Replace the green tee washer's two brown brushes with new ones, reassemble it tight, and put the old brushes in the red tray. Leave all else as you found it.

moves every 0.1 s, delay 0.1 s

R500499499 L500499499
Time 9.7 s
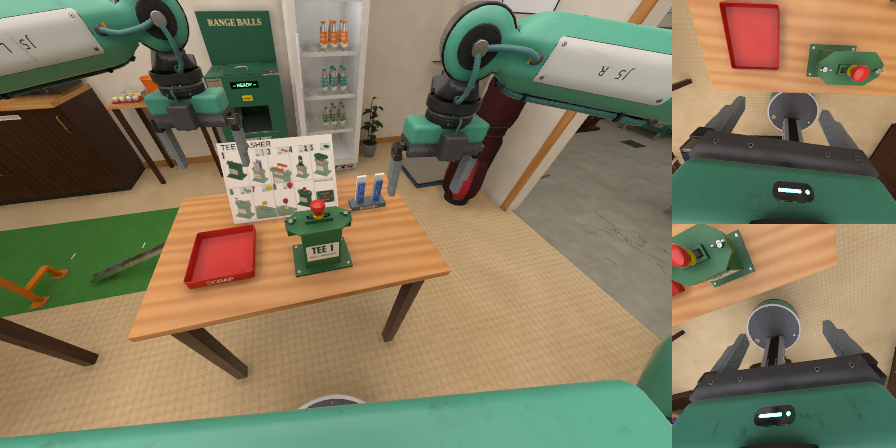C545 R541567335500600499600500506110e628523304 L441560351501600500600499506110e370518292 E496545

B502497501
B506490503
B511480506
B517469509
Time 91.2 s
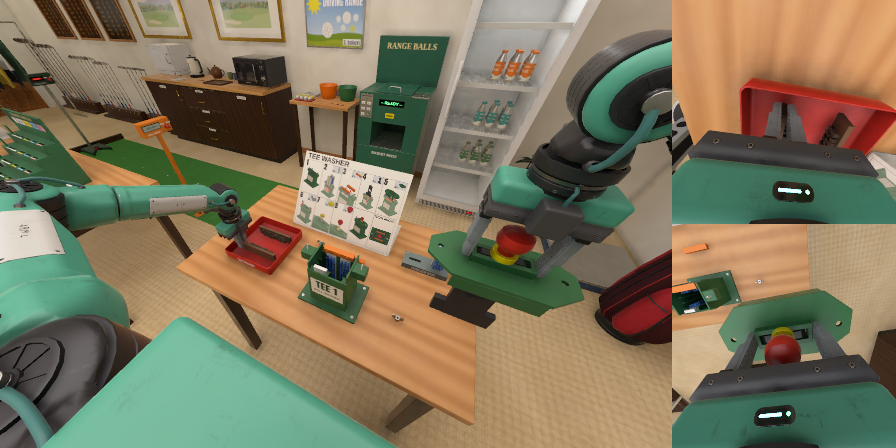C542 R560567302500600500590500456080e637518249 L414655395501600500544500590009e368561324 E526542

L499502498500500501525
hold
hold
L500498500501500501500
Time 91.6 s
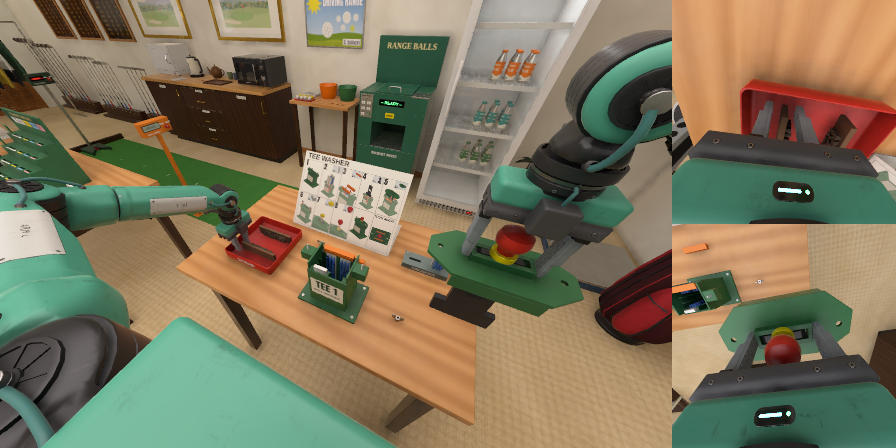C542 R560567302500600500590500456080e637518249 L414656394501600499544500590034e368561324 E526542

L500494499
L500481499
L501466499500497500500
L502453499500488500500
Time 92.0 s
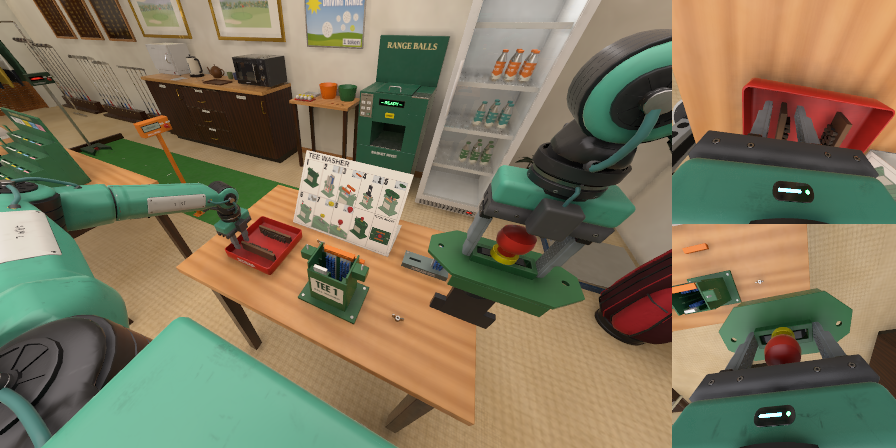C542 R560567301500600500590500456080e637518249 L414652394500600500544500590034e367560323 E526542

L505446498500479500500
L511444497500472500500
L520447496500470500500
L530453495500468501500
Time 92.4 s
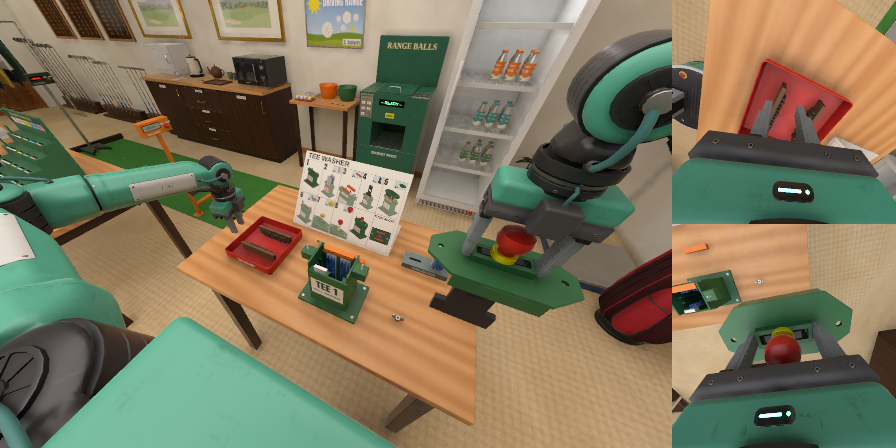C542 R560567302500600500590500456080e637518249 L417630394501600500513500599034e364559319 E526542

L539460493500467501500
L547469492500467500500
L551479491500468500500
L554487490500471500500e525485527
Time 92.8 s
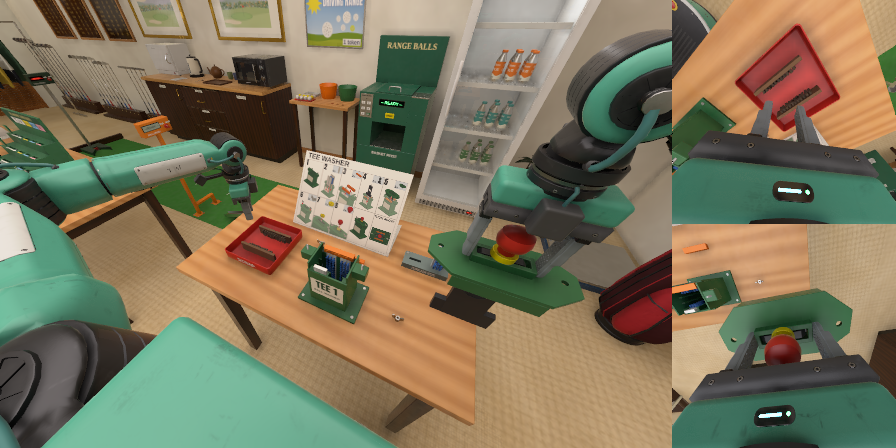C542 R560567302500600500590500456080e637518249 L434615391500600501467500594034e368556323 E526542

L555493490500473500500
L555495490500474500500
L556498490500475499500
L557499490500475499500
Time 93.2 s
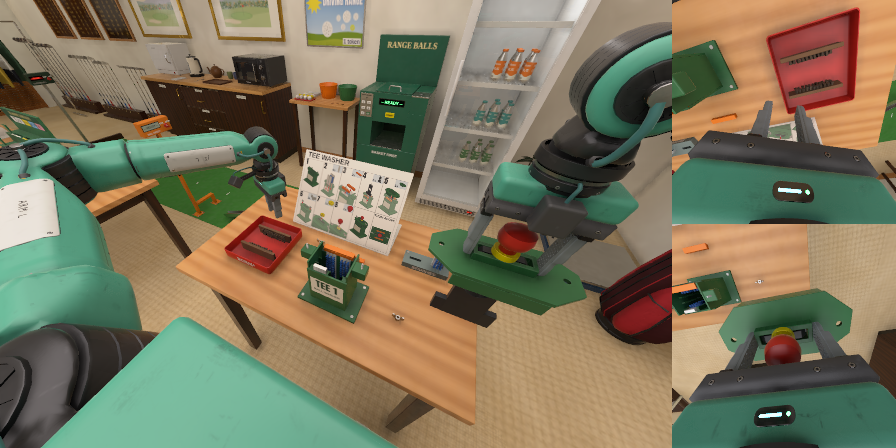C542 R560566302500600500590500456080e637517249 L457612387500600500434500575034e378550334 E526542

L556499489500475500500
L556499489500476500500e542488527
L556499490501476500500e544488525
L556499490501475500500e545490523
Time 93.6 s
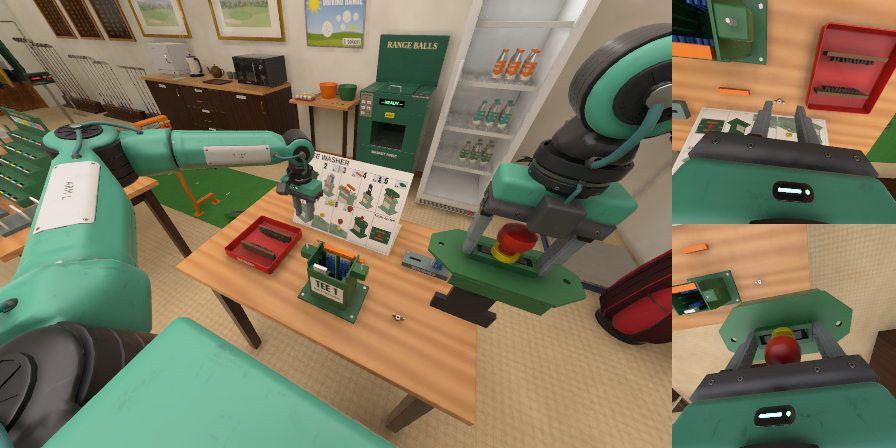C542 R560566301500600500590500456080e637517249 L480612383500600500412500547034e394546345 E526542

L556499490500475499500e547492521
L555498491500476499500
L555499491500476500500
L556499490501475500500
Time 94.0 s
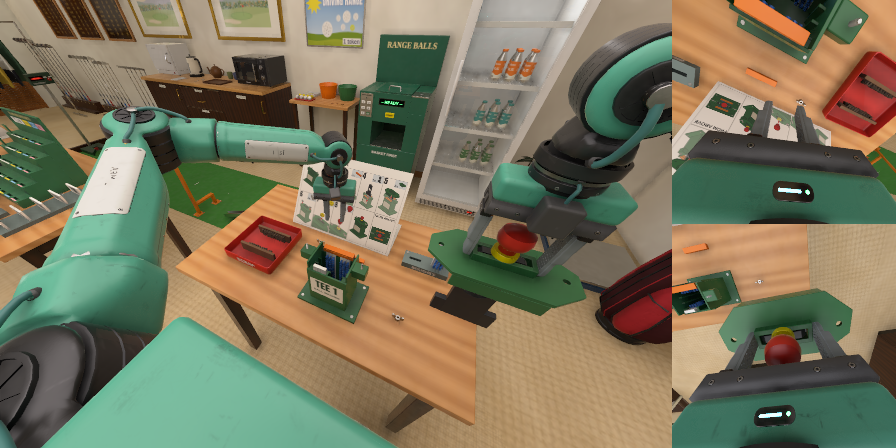C542 R560566301500600500590500456080e636517249 L503612380500600500401500514034e413542353 E526542

L556499490501475500500
L555498490501476500500
L555499490500476499500e555498506
L555499491501476499500e555496502
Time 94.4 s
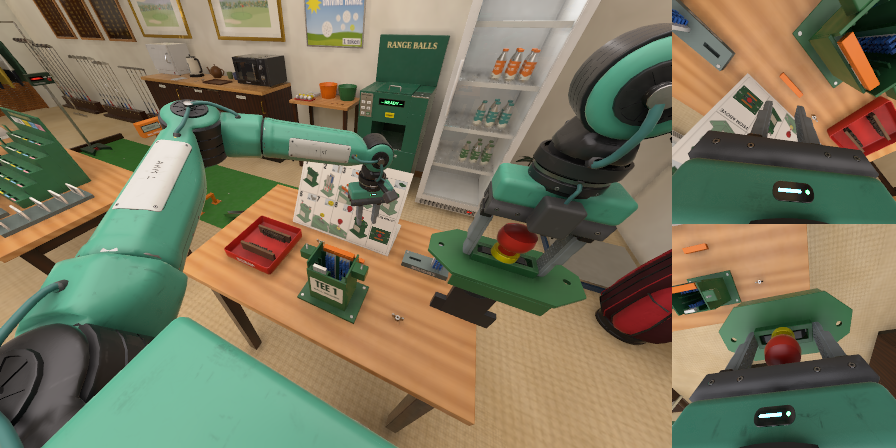C542 R560566301500600500590500456080e636517249 L527612376499600500402499478034e434540358 E526542

L555499491501475500500
L556498490501475500500
L555499491501476499500
L555499491501476499500
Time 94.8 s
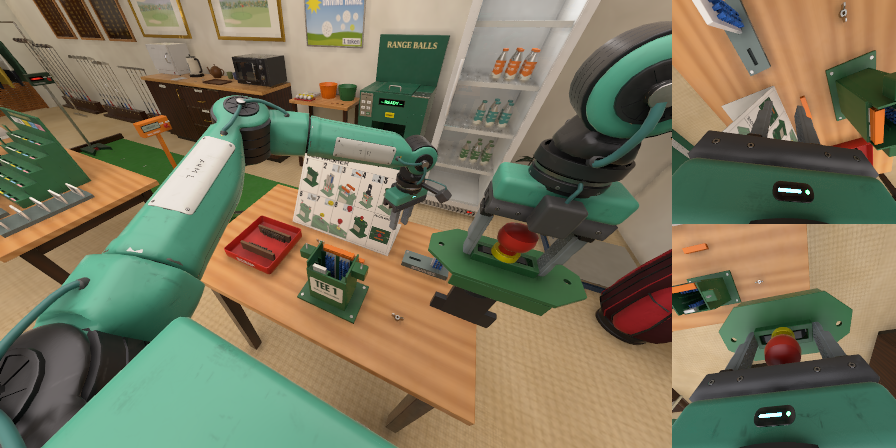C542 R560566301500600500590500456080e636517249 L550612372499600500416499445034e457539358 E526542

L555499491500476499500
L555499490500476499500
L553500491501476499500
L546501492501479500500
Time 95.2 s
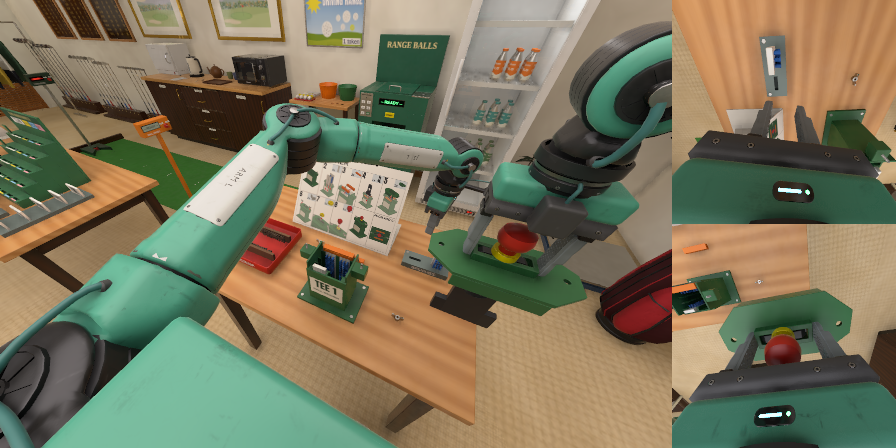C542 R560566301500600500590500456080e636517249 L573612368500600499440499420034e480541353 E526542

L535502494501484500500
L518502497501492499500
hold
hold
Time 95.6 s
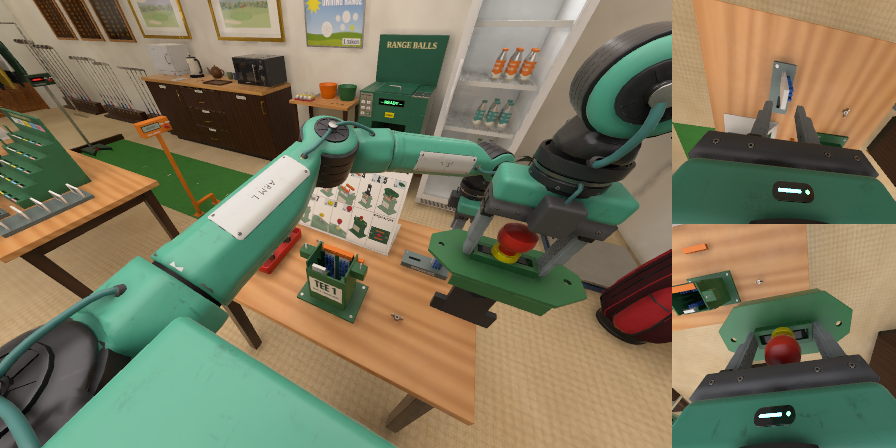C542 R560566301500600500590500456080e635517249 L586613366500600500456500410034e495544346 E526542

L498498499
L499498499500500500500
hold
hold
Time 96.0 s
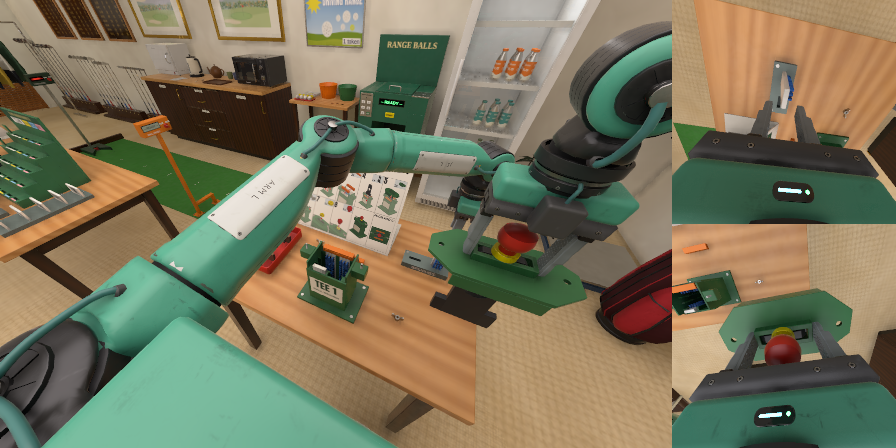C542 R560566301500600500590500456080e636517249 L586613366500600500456500410034e496544346 E526542

hold
L498499499
hold
L497499499
L496499500
hold
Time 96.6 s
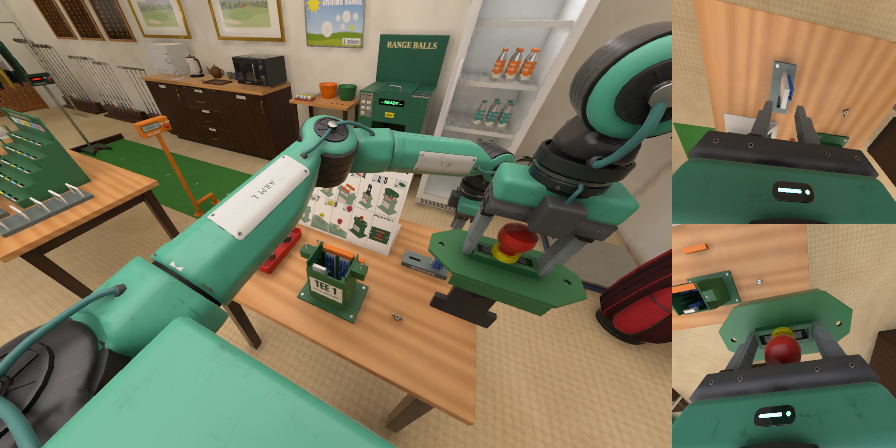C542 R560566301500600500590500456080e636517249 L585613366500600500456500410034e495544346 E526542

hold
hold
L499511500
L500522501
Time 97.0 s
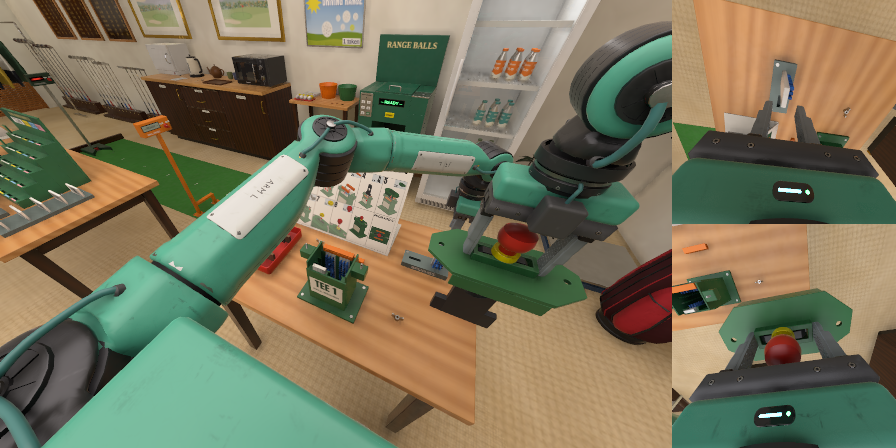C542 R560566301500600500590500456080e636517249 L585613367500600500456500410034e495544346 E526542

L499527501
L499522500
L498513499
hold
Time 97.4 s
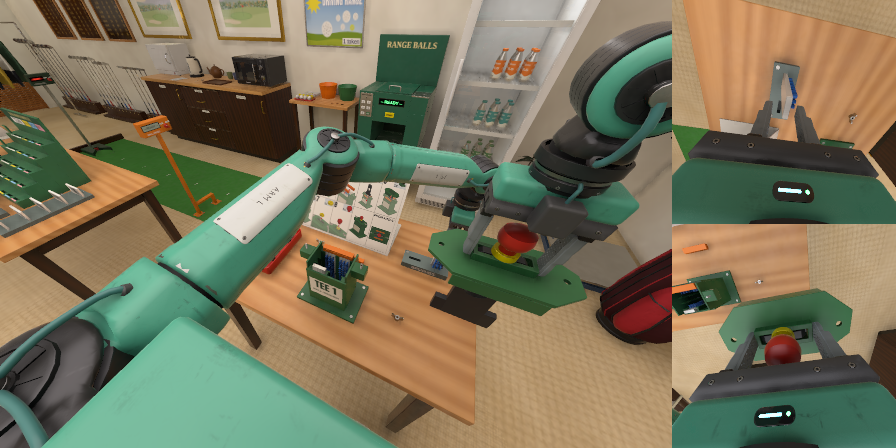C542 R560566301500600500590500456080e636517249 L585623367500600500456500410034e496549346 E526542

hold
hold
hold
L499499500500500500466
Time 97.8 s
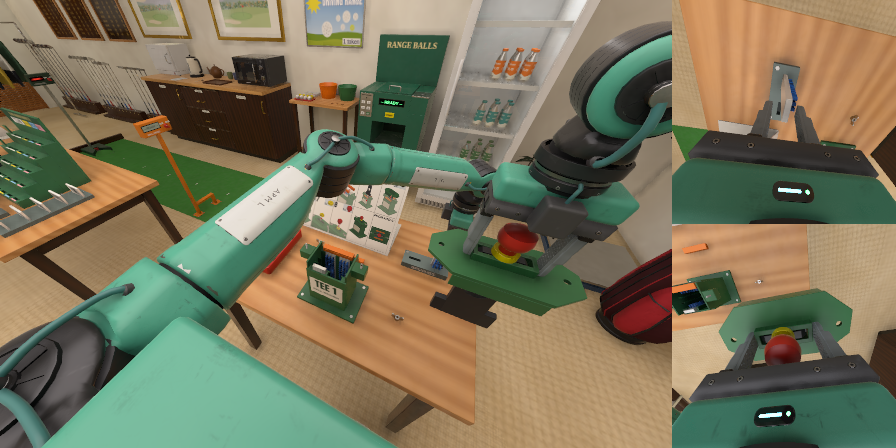C542 R560566301500600500590500456080e636517249 L585624367500600500456500410034e496550346 E526542

hold
hold
hold
L498497499
L498488499
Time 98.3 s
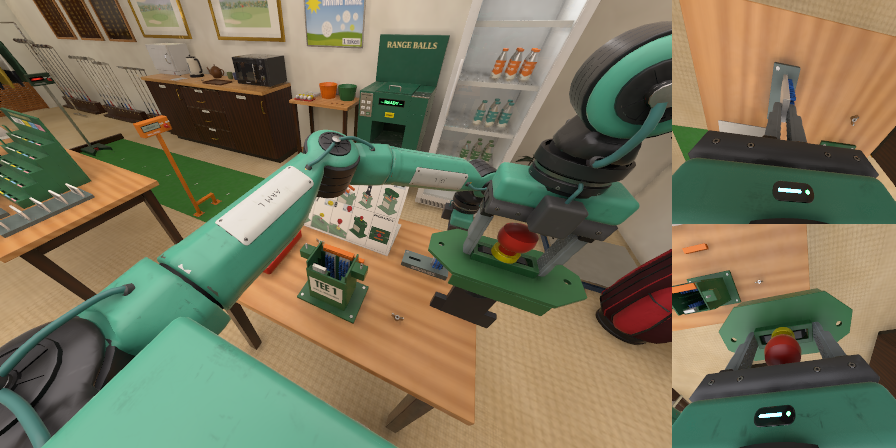C542 R560566301500600500590500456080e636517249 L585624367500600500456500410009e496550346 E526542

L498476500
L499462500
L499452499
L499444499
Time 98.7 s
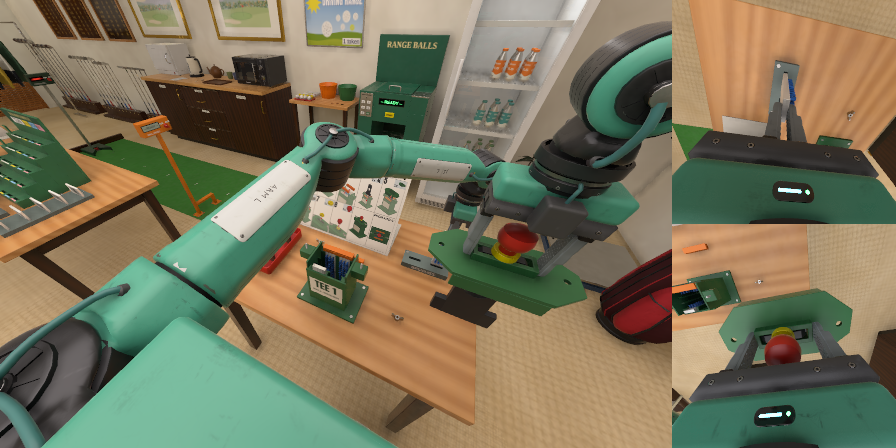C542 R560566301500600500590500456080e636517248 L585616367500600500456500410009e496546346 E526542

L498442499
L498442499
L498443499
L499443499
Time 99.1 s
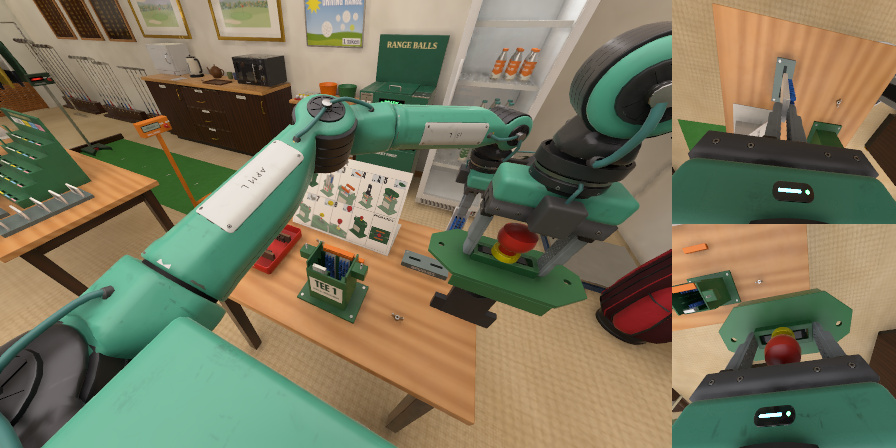C542 R560566301500600500590500456080e636517249 L585592367500600500456500410009e495534344 E526542

L499442499
L498443499
L495446499500501500500
L488459496500509500500
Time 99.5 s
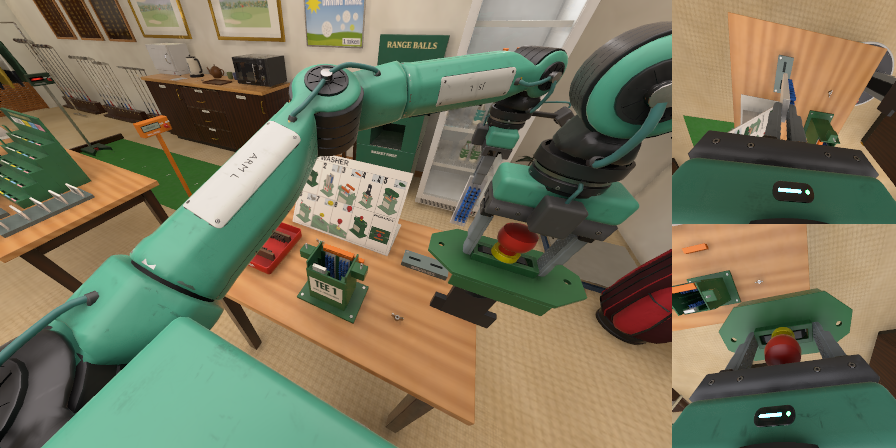C542 R560566301500600500590500456080e636517249 L585569367500600500456500410009e497524339 E526542

L479474492500520500500
L468489489500533500500e465488515
L460497486500542500500
L456501484499546500500
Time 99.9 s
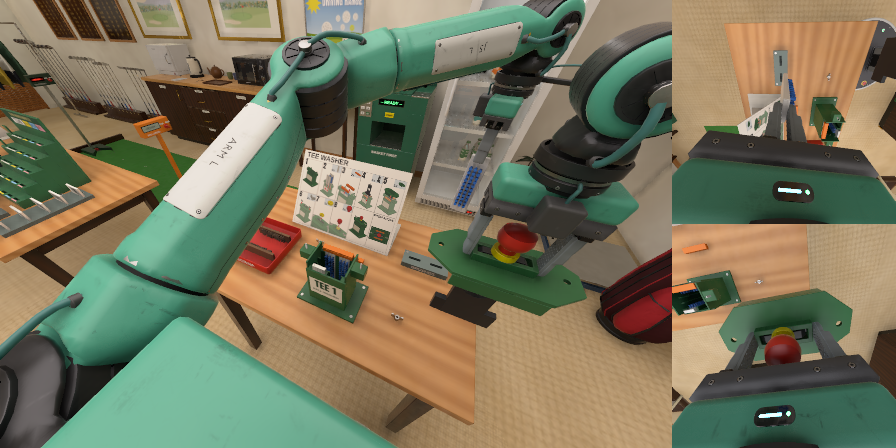C542 R560566301500600500590500456080e636517249 L578557365500600500434500425009e489518340 E526542

L456503482499547500500
L457503482499547501500
L457503482499547501500
L457503483499546501500
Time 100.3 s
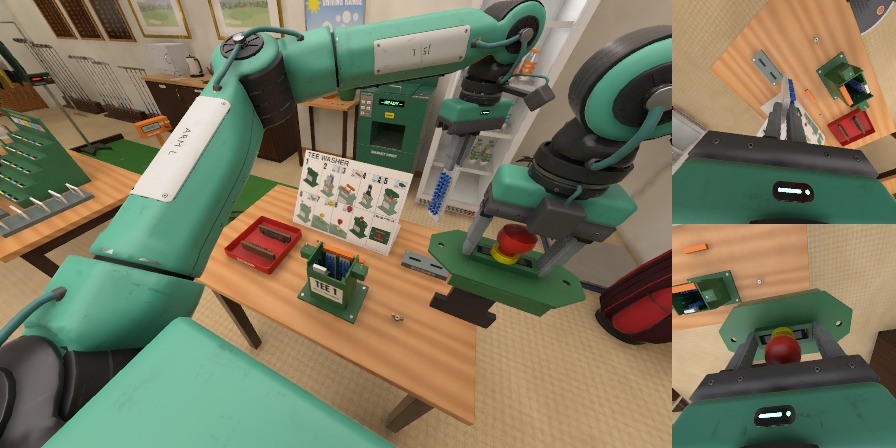C542 R560566301500600500590500456080e636517249 L561558358501600501401501483009e469518348 E526542

L456503483499547501500
L456503483499547500500
L457503483499547500500
L458505483499546501500
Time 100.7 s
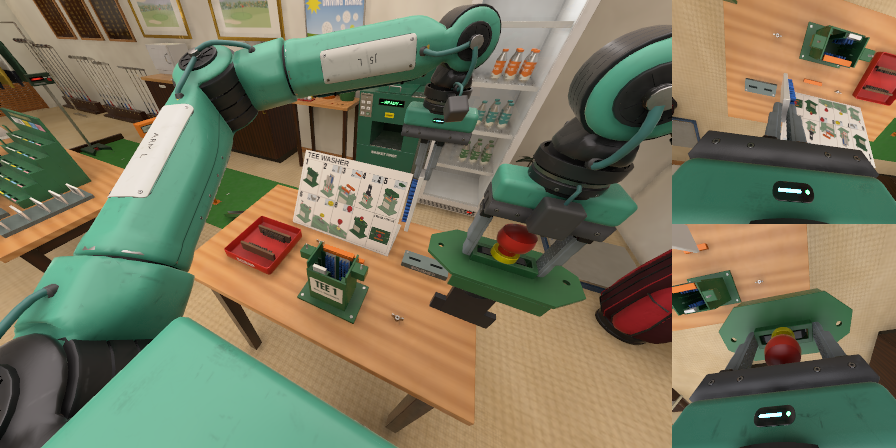C542 R560566301500600500590500456080e636517249 L543560352501600500412500548009e451522353 E526542

L460509483499546501500e466515504
L461513484499547501500
L461517484499547500500
L463521484499547500500
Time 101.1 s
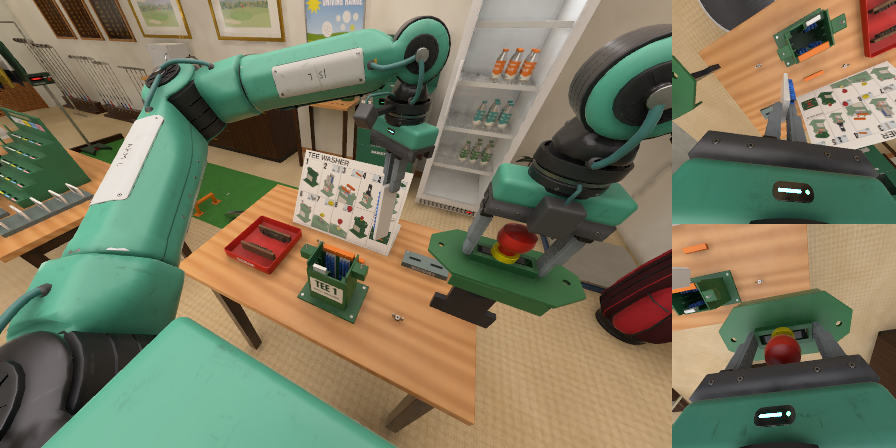C542 R560566301500600500590500456080e636517249 L526563346500600500461500592009e436528355 E526542

L465523485500546500500
L468522487500542501500
L472519488499536501500
L474513488499522500500e475513496
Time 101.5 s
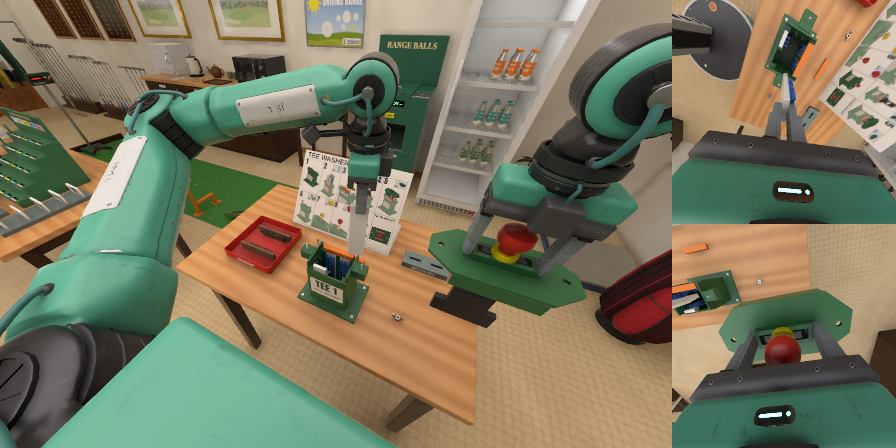C542 R560566301500600500590500456080e637517249 L512572340501600501525499597009e423538356 E526542

L475508489500509500500e475507494
L480511491500502500500e480508495
L488517494e488511498
L495513497e495506499
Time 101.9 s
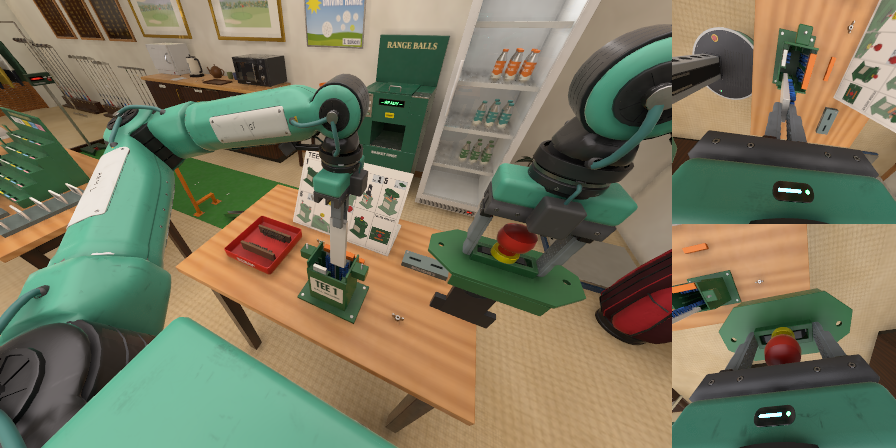C542 R560566301500600500590500456080e637517249 L502578337501600500544499590009e413543354 E526542

Le499502500
hold
L500499498
hold
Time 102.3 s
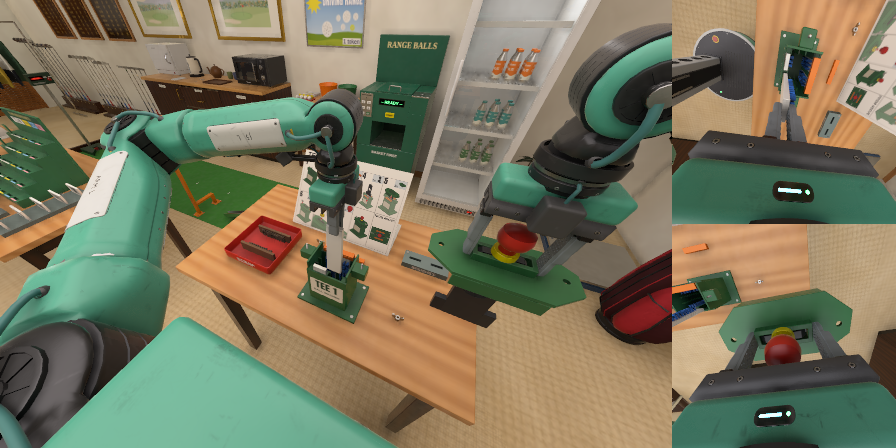C542 R560566302500600500590500456080e636517249 L501582336500600500544500590009e411544353 E526542

hold
hold
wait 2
L501499498
L502499498
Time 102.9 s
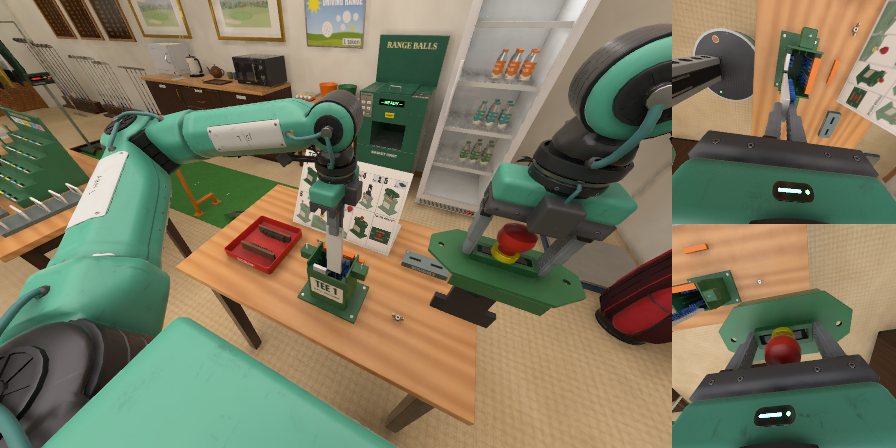C542 R560566302500600500590500456080e636517249 L501582336500600500544500590009e411544354 E526542

hold
hold
hold
L500504497
L500510496
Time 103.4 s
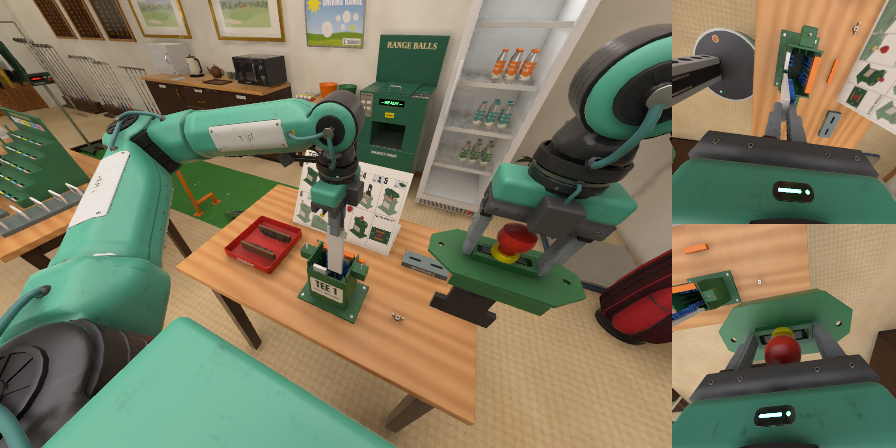C542 R560566302500600500590500456080e636517249 L501582336500600500544500590009e412544354 E526542

L500513496
L500512498
L500510499
L500509499
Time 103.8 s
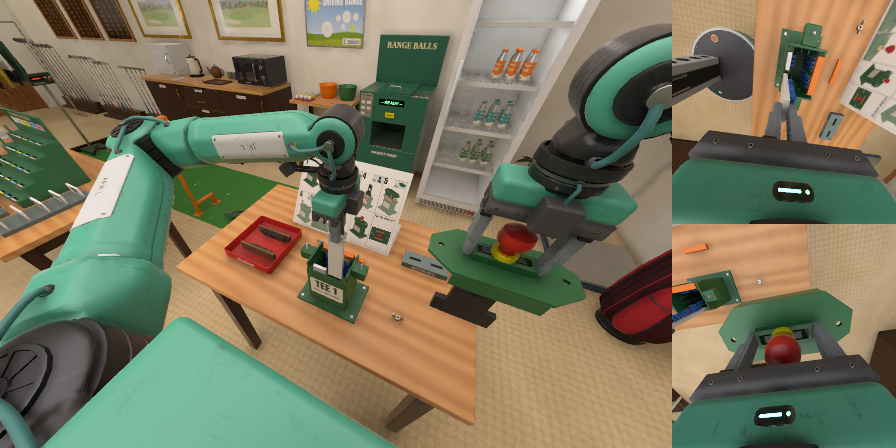C542 R560566302500600500590500456080e636517249 L501587335500600500544500590009e412547354 E526542

L500505498
hold
hold
L500512498
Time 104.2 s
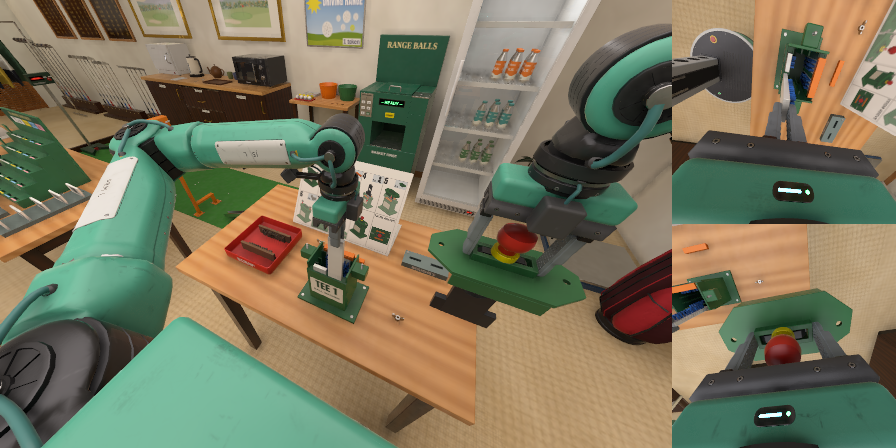C542 R560566301500600500590500456080e637517249 L501590335500600500544500590009e412548354 E526542

L500526499
L499537499
L499540500e497518500
L499541499
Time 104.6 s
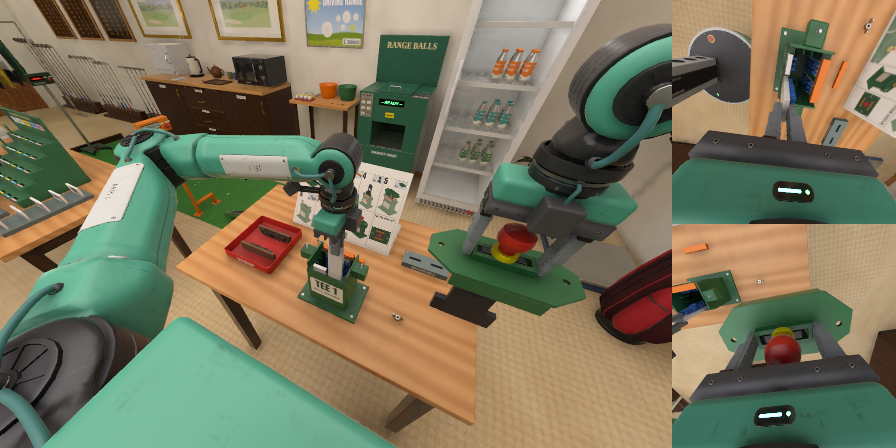C542 R560566302500600500590500456080e637517249 L501599336500600500544500590009e411553355 E526542

L499539499
L500534499
L500526499
L500518499
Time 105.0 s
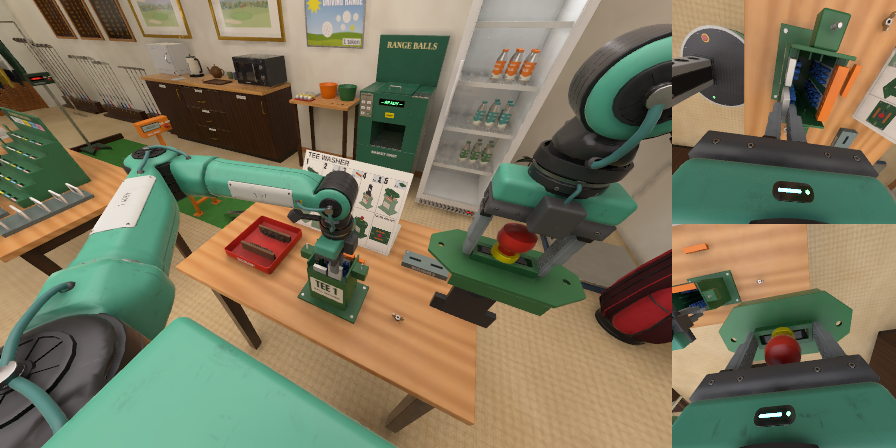C542 R560566302500600500590500456080e637517249 L501616336500600500544500590009e411560354 E526542

L500512499
L500506499
hold
hold
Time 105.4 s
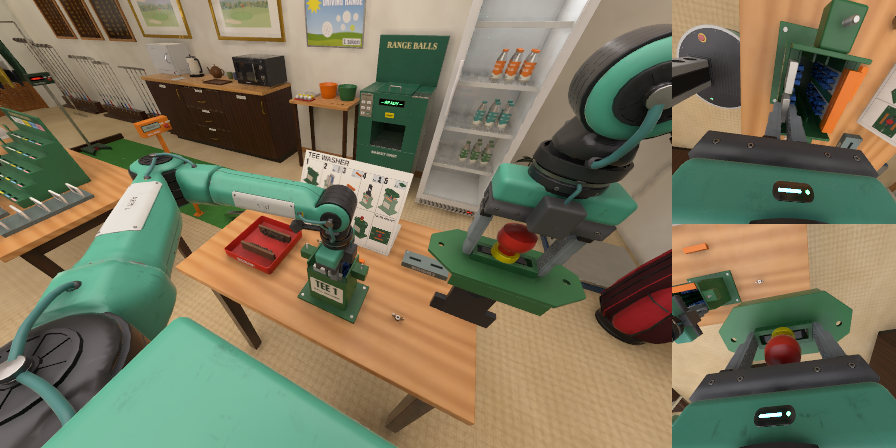C542 R560566302500600500590500456080e637517249 L501622336500600500544500590009e410564354 E526542

hold
L500499499500500500525
hold
hold
hold
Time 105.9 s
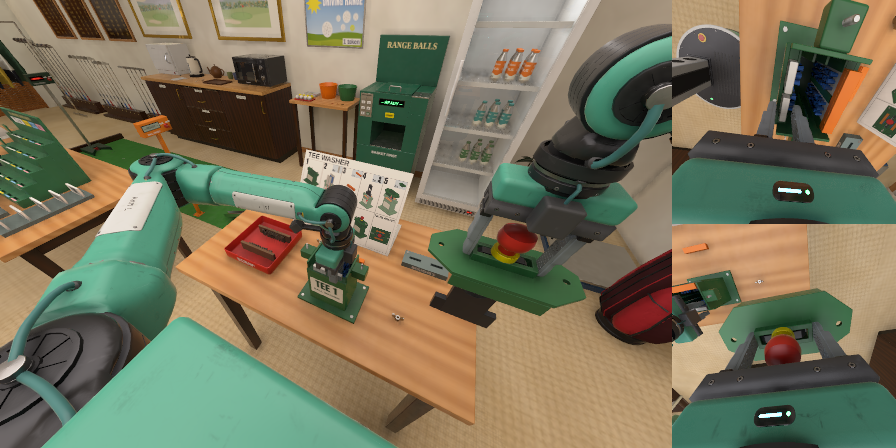C542 R560566302500600500590500456080e637517249 L501622336500600500544500590033e410564354 E526542

L500491499
L500476499
L502469505
L506473516
